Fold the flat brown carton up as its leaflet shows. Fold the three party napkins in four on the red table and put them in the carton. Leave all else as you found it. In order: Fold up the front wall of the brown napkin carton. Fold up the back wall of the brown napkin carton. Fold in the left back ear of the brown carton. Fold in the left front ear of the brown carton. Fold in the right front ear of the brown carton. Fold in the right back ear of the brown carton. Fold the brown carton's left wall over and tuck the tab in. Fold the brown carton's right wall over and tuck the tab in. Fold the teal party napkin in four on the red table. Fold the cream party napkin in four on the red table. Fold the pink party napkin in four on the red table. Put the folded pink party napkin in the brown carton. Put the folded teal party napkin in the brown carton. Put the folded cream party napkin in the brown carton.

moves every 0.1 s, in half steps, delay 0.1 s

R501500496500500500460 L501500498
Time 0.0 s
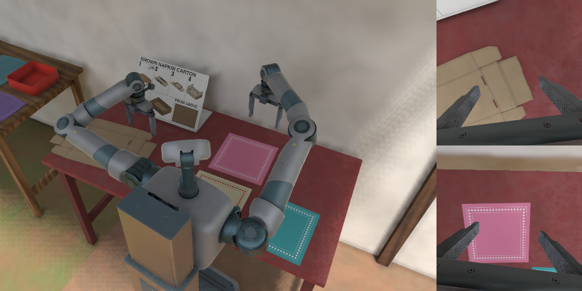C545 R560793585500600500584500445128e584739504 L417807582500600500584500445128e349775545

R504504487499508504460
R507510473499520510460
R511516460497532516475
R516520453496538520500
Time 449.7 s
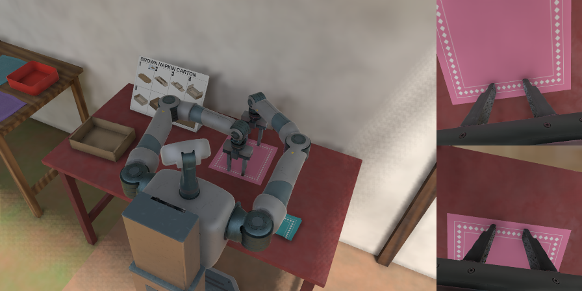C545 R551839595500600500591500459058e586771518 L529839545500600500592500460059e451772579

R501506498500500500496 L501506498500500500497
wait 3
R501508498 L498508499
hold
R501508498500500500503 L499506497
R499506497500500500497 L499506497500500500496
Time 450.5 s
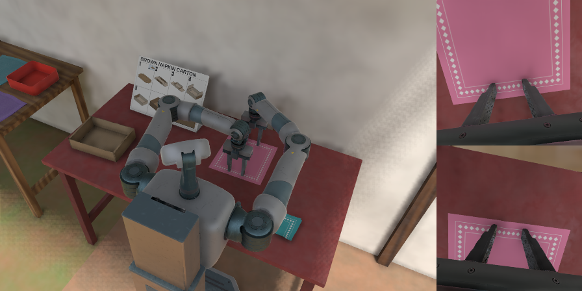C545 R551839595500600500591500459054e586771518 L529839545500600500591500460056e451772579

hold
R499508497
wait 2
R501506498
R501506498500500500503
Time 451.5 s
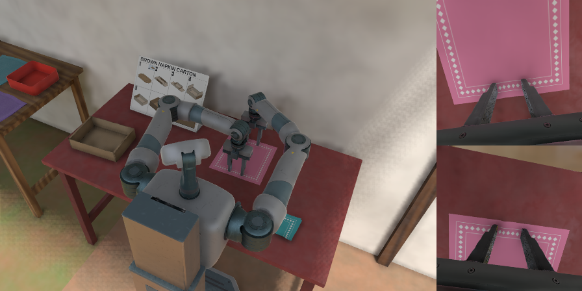C545 R551839596500600500591500459051e586771518 L529839545500600500591500460052e451772579

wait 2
R501506498500498500496 L501508498500500500495
hold
R501508498
L498506499
hold
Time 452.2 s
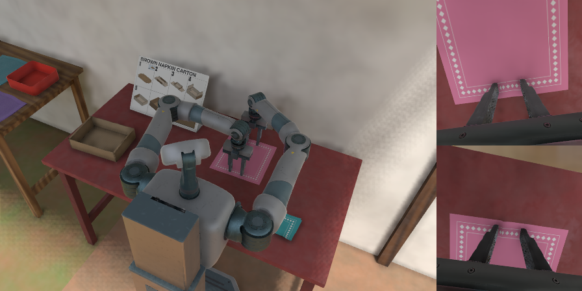C545 R551839596500600500592500460047e586771518 L529839545500600500591500460047e451772579

hold
L501508498
R501506498 L501508498500500500503
R501506498500500500497 L501506498500500500497
hold
R501508498
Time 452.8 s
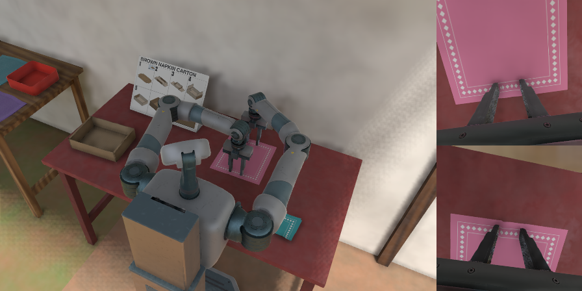C545 R551839596500600500592500460044e586771518 L529839545500600500592500460045e452772579

L499508497
hold
R501506498 L499506497
hold
R501508498
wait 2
R501500498 L499500497
R501494498 L499494497
R501492498 L499492497
R499490497 L501490498
hold
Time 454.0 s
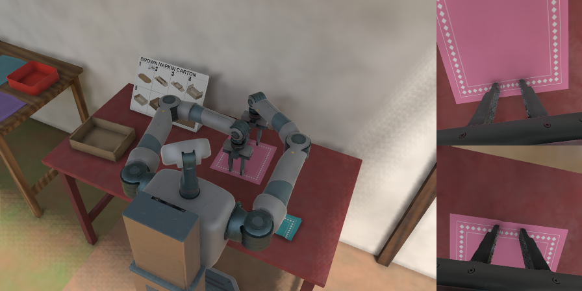C545 R551838596500600500592500460044e586770517 L529838545500600500591500460044e451772579

R499498497500500500531 L501498498500500500531
hold
hold
hold
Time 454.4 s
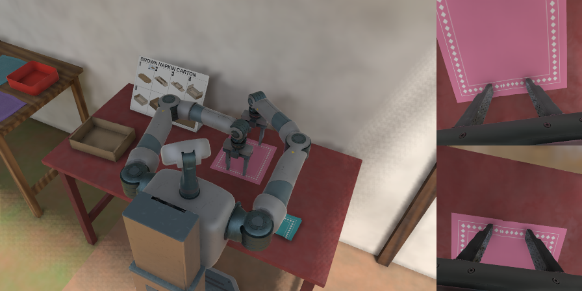C545 R551838596500600500592500460075e586770518 L529838545500600500591500460075e451772579

R499500496500500500529 L498500499500500500529
hold
hold
L501502498
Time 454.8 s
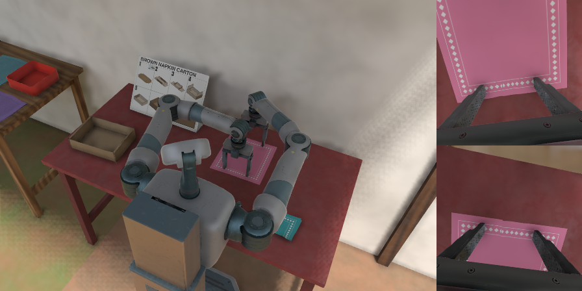C545 R551838595500600500592500460104e586770518 L529838545500600500591500460104e451772579

hold
R501502498
L499504497
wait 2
R499502497
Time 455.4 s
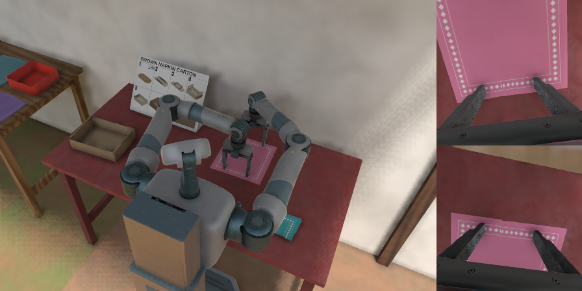C545 R551838596500600500592500460104e586770517 L529838545500600500591500460104e451772579

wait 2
R501504498 L501504498
R501510498 L501510498
R501516498 L501514498
R499520497 L501518498
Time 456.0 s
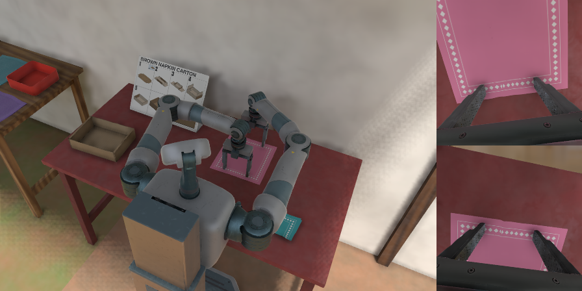C545 R551839596500600500592500460104e586771518 L529839545500600500591500460104e451772579

R499518497 L499518497
R499518497 L499518497
R499516497 L501516498
R499514497 L501512498
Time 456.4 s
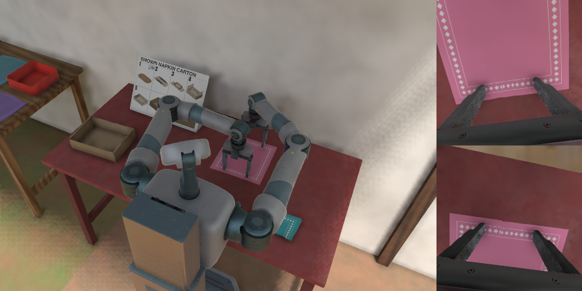C545 R551839596500600500592500460104e586771518 L529839545500600500591500460104e451773579

R499512497
L499510497
R499510497 L499508497
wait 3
R499510497500500500490 L501508498500500500490
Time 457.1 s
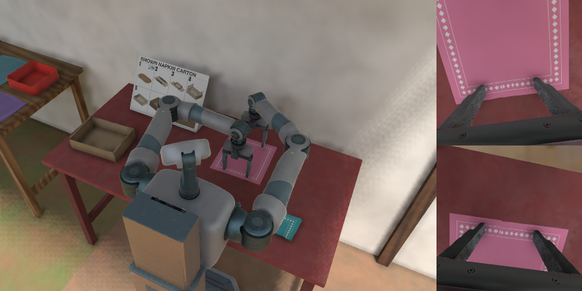C545 R551839596500600500592500460104e586771518 L529839545500600500592500460104e451773579

R499508497500500500490 L501508498500500500490
hold
R501510498500500500503 L498508499500500500503
R501510498500500500494 L498508499500500500494
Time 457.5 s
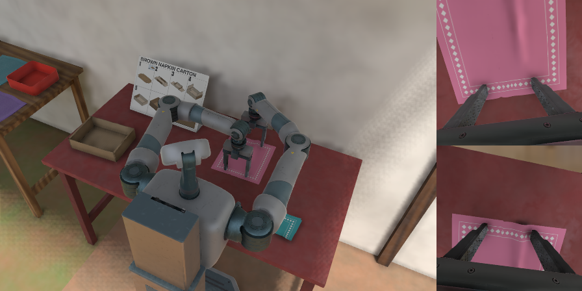C545 R551839596500600500592500460094e586771518 L529839545500600500592500460097e452773579

L498508499500500500490
R501508498500500500490
L499508497500500500503
R501510498500502500503
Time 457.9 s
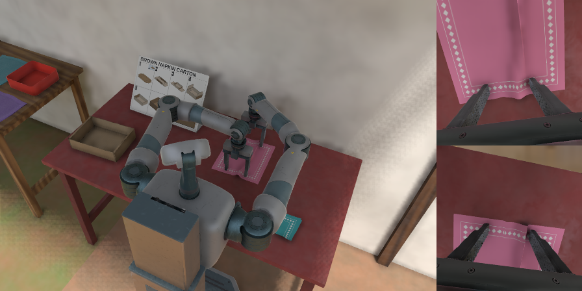C545 R551839596500600500592500460087e586771518 L529839545500600500592500460090e451773579

hold
hold
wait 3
R501508496500500500490 L499508497500500500490
R501508496500500500490 L499508497500500500490
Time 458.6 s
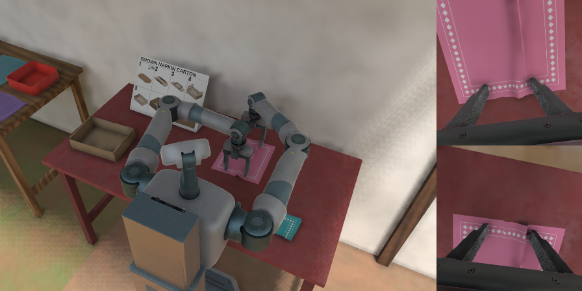C545 R551839596500600500591500459087e586771518 L529839545500600500592500460090e451773579

R499508497500500500503
hold
R499508497500500500490 L499508497500500500494
R501508498500500500490
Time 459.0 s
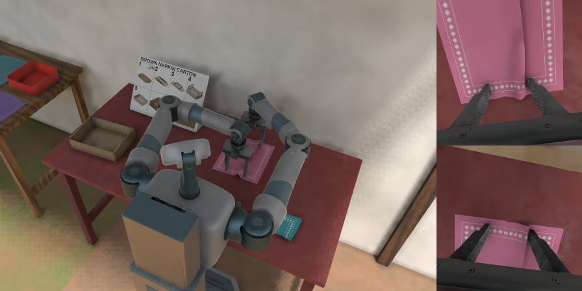C545 R551839596500600500591500459082e586771518 L529839545500600501592500460081e451773579

hold
R501508498500500500503
R501508498500500500494 L501508498498500499492
R499508497500500500490
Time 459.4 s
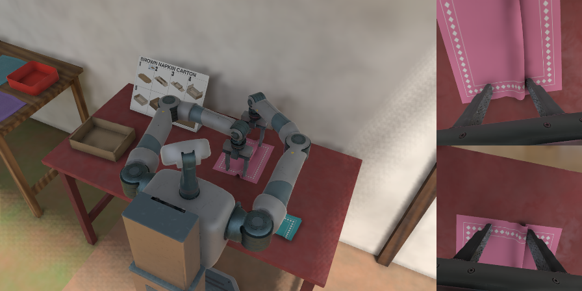C545 R551839596500600500591500459076e586771518 L529839545500600501591500460067e451773579

hold
R499508497500500500503 L501508498500500500500
R501508498500500500494 L501508498500500500493
R501508498500500500490
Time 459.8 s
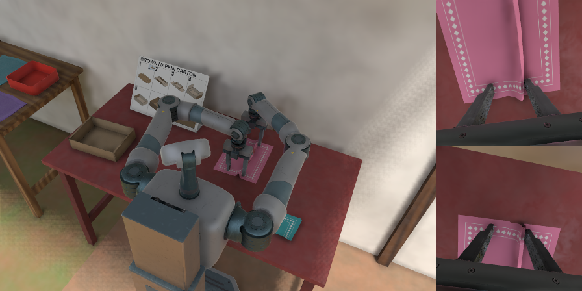C545 R551839596500600500591500459068e586771518 L529839545500600500592500460060e452773579

hold
R501508498500500500503
R501508498500500500494 L499508497500500500493
R501508498500500500490
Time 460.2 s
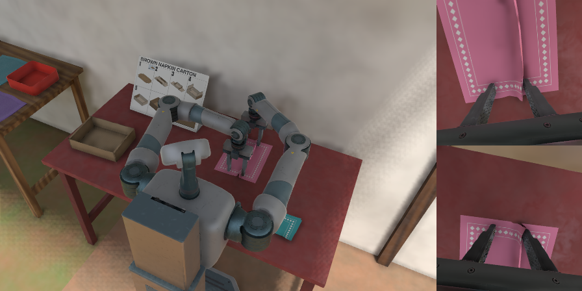C545 R551839596500600500591500459062e586771518 L529839545500600500592500460053e452773579

hold
R499508497500500500503
hold
hold
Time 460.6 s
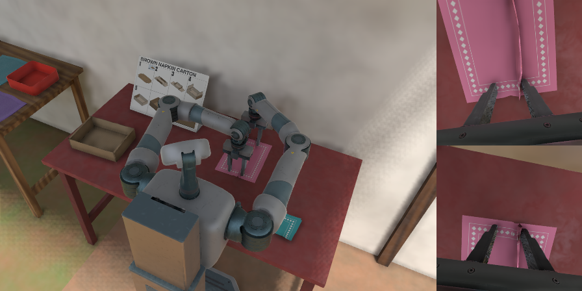C545 R551839596500600500591500459055e586771518 L529839545500600500592500460053e452773579

L499508497500500500503
hold
hold
L498508499500500500497
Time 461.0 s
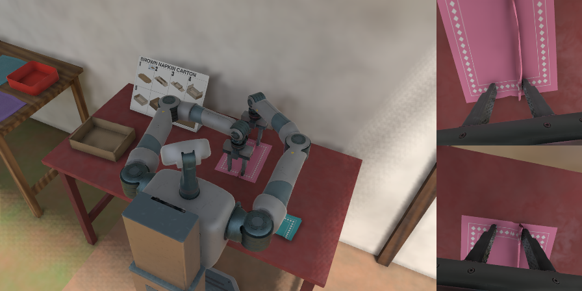C545 R551839596500600500591500459055e586771518 L529839545500600500592500460056e452773579

hold
hold
hold
R501508496500500500490 L499508497500500500490
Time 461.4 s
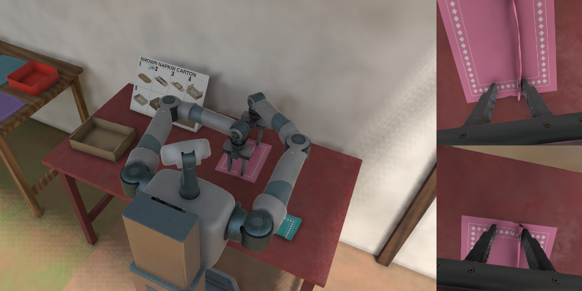C545 R551839596500600500591500459055e586771518 L529839545500600500592500460053e451773579

R501508496500500500490 L499508497500500500490
L499508497500500500504
R501506498
R501506498500500500493 L499506497500500500493
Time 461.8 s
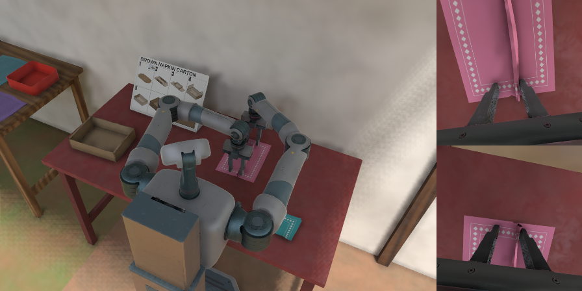C545 R551839596500600500591500459045e586771517 L529839545500600500592500460047e451773579

L499506497500500500490
R499508497
L501508498500500500503
R499506497500500500493 L501508498500500500494
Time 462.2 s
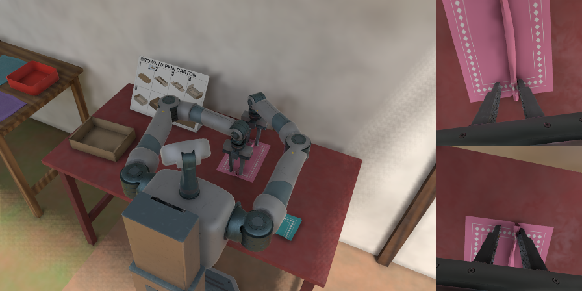C545 R551839596500600500591500459038e586771517 L529839545500600500592500460037e451773579

hold
L499506497
hold
R501508498500500500493 L499508497500500500492
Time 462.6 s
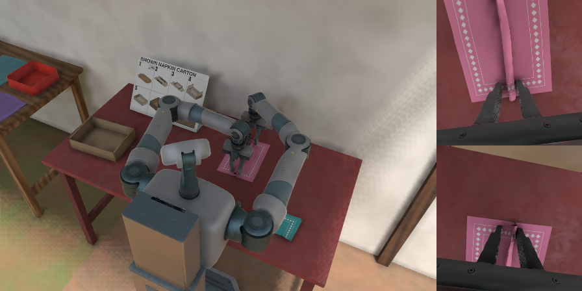C545 R551839596500600500591500459031e586771518 L529839545500600500592500460032e452773579

hold
R501506498
L498506499
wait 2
R501506498500500500490 L499506497500500500492
R501506498500500500490
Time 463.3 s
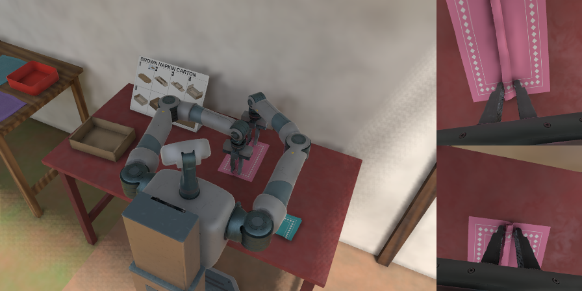C545 R551839596500600500591500459024e586771518 L529839545500600500592500460023e451773579

R501506498500498500490
hold
hold
R499506497500500500500
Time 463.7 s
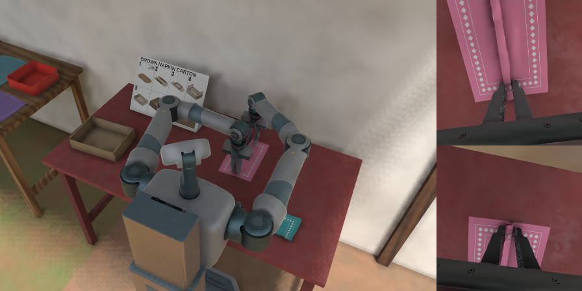C545 R551839596500600500592500460014e586771518 L529839545500600501592500460016e451773579

R499506497500500500504 L499508497500500500503
hold
R501506498500500500491 L499506497499500502491
R501506498500500500491 L499506497499500502491
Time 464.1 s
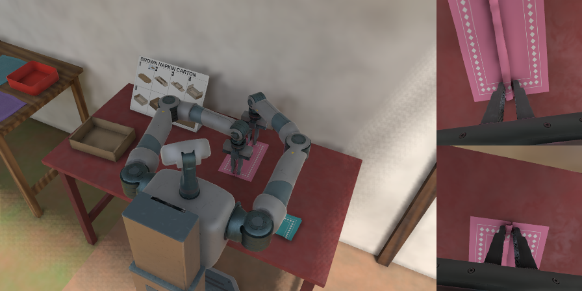C545 R551839596500600500592500460009e586771518 L529839545500600500592500460010e451773579

hold
R499506497500500500504 L499506497500500500504
R499506497500500500495 L499506497500500500495
R499506497500500500494 L499506497500500500494
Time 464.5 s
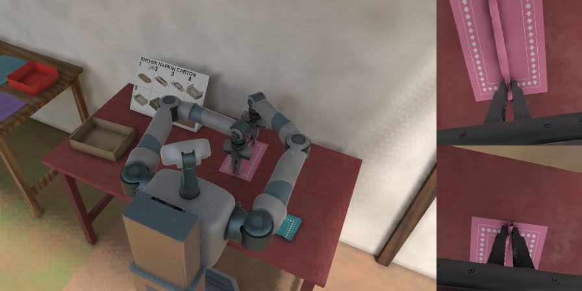C545 R551839596500600500592500460013e586771518 L529839545500600500592500460002e452773579

R501506498500500500494 L499506497500500500495
R501506498500500500494
hold
hold
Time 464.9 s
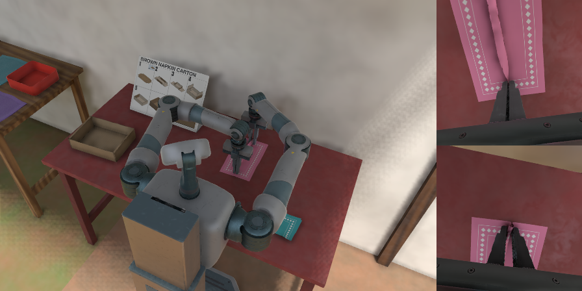C545 R551839596500600500592500460003e586771518 L529839545500600500592500460002e451773579

R499506497500500500495
hold
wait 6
R499494497 L496496499
R494482498 L494484500
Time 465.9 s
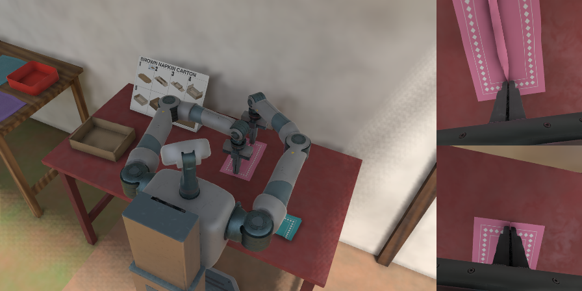C545 R551839596500600500592500460002e586771518 L529839545500600500592500460002e451773579

R490466499 L489468501
R485452501 L487454502498500499500
R482448504500502500500 L480448504
R477448507 L477450507
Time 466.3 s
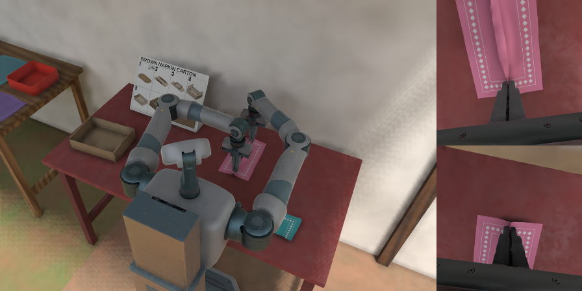C545 R550834596500600500592500460002e584767518 L527834545500600500592500460002e449769579

R472452510 L472454510
R467456512 L467456512
R464458513 L463458515
R459460516 L461460517
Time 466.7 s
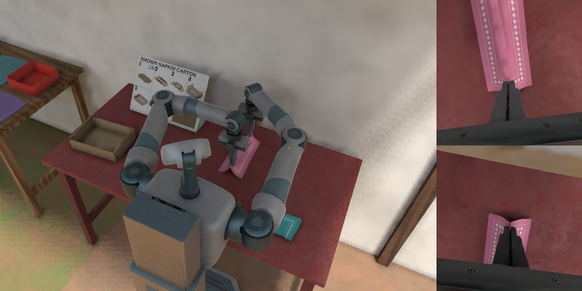C545 R545826598500600500591500459002e578763520 L522826547500600499591500460002e443765579

R459464516 L458464518
R456466517 L456466517
R456470517 L454470517
R454472517 L456474517
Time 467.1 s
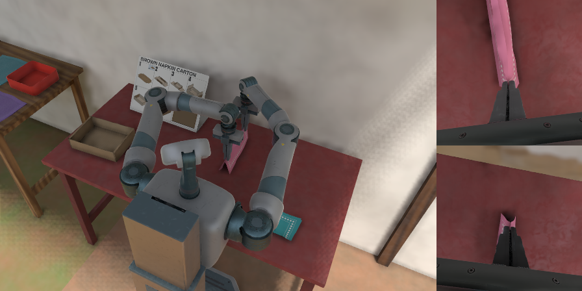C545 R539820601500600500591500459002e572760522 L517821550500600499591499460002e438762580

R462480513 L461480515
R470484509 L469486511
R484492505 L481492506
R491496501
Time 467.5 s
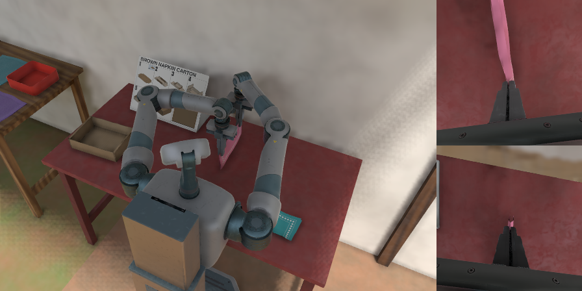C545 R532816604500600500591500459002e563758525 L509817553500600499591499460002e430761580

hold
hold
hold
hold
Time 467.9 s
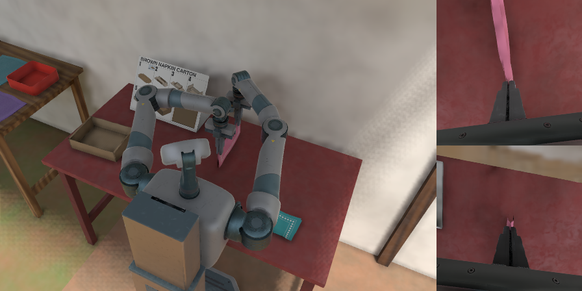C545 R531816604500600500591500459002e562758525 L509816554500600499592500460002e429760580

R504504495503500505500 L504502495503500505500
R506508494505500510500 L506506494507500511500
R513512492507500517500 L513510492509500518500
R516514489510500522500 L518514489511500523500e571476494
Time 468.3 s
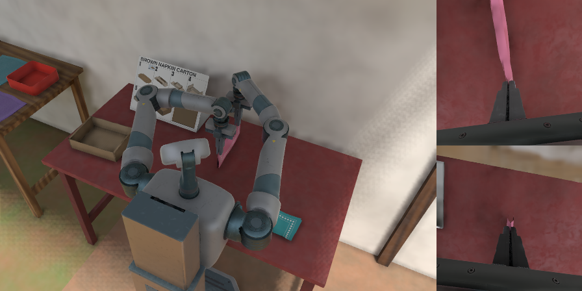C545 R532816604497600501591503459002e567759524 L509816553497600501591503460002e434759580

R521516488511500525500 L521516486513500525500e582464489
R523520487512500527500 L524518485513500525500e586448482
R527522484512500527500 L527520484513500525500e590440475
R531524483512500527500 L530524485513500525500e594442470
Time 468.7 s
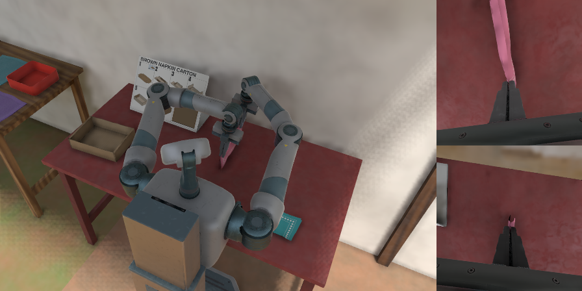C545 R535819603484598507590518460002e582764519 L513819551483598507590518460002e447752577

R533526482512500527500 L533526483513500525500e599458468
R533526482510500527500 L533528483513500525500e600464464
R531528483510500527500 L533528483511500525500e602468458
R528528484512500527500 L530528485511500525500e599474457
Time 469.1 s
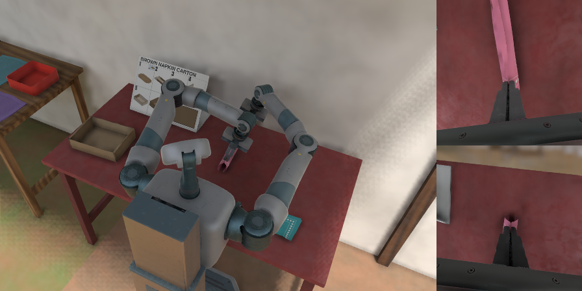C545 R540823600470594513586533461002e595772512 L518823549469594514586534462002e464745571

R528528484512500527500 L528526486511500525500e600478451
R528526486512500527500 L528528486513500525500e599482449
R528526486511500525500 L526526485513500525500e598490446
R525526487513500525500 L525526487513502525500e595494443
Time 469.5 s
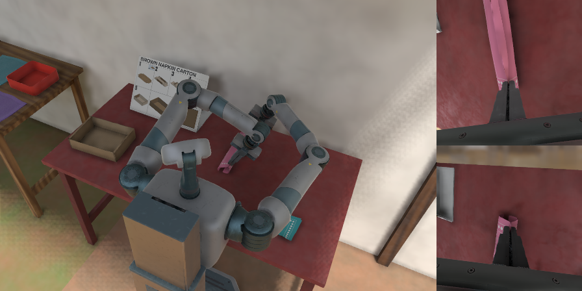C545 R545827598456588519580548464002e605781505 L523827547456587519580548465002e480742563

R523526487513500525500 L523526487513502525500e594498438
R523526487512500527500 L523526489513500525500e590508439
R526526485512500527500 L525526487513500525500e584522444
R526524485510500527500 L525524487511500525500e578534448
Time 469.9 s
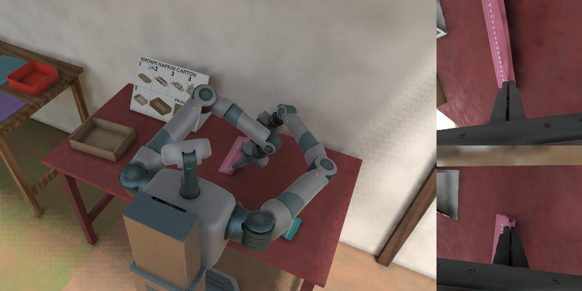C545 R549831596445580524573560467002e611788499 L526831545445580525573560468002e492742556

R523522489510500522500 L521522488510500520500
R516516490508500515500 L516518490508500515500
R508510494505500510500
hold
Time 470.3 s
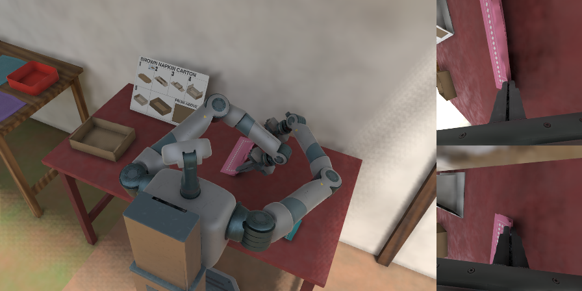C545 R553835594435570529564571471002e616797492 L531835543435570529564571472002e504748547

hold
hold
L499502497499500502500
hold
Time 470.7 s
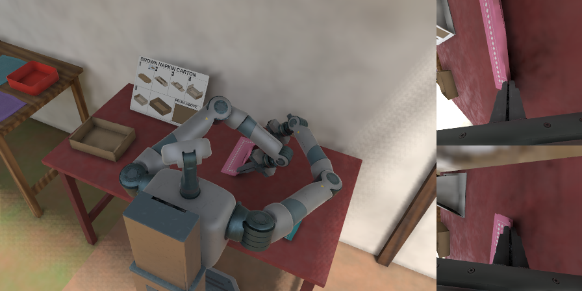C545 R554835594434569529563572472002e616798491 L531835543434570529564572472002e504748547

hold
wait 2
L497500501
R494500500 L495500503
hold
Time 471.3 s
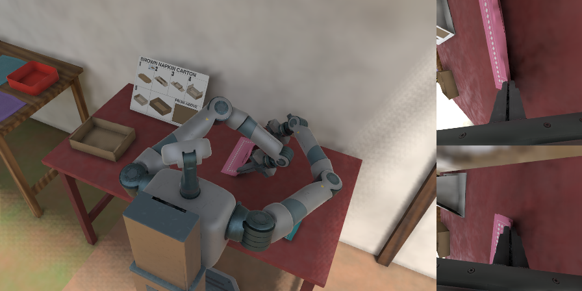C545 R554835594434569529563572472002e616798491 L531835543434569529563572472002e505749547

hold
hold
L496502499
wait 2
R501502498 L501502498
R506502496 L506502496502500501500
